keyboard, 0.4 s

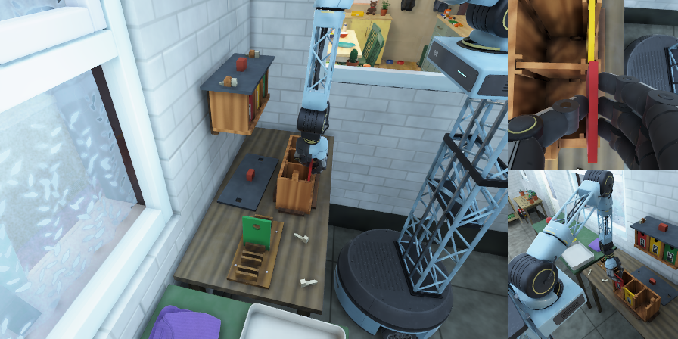R 228 699 948, 16 91 39, 96 -5 -27, 3, tips 0 -15 176, 30 11 178, 0 11 178, -30 11 178. Base. Camera 923, 0 61 79, 100 0 0

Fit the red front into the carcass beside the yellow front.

> f59 w1 x3
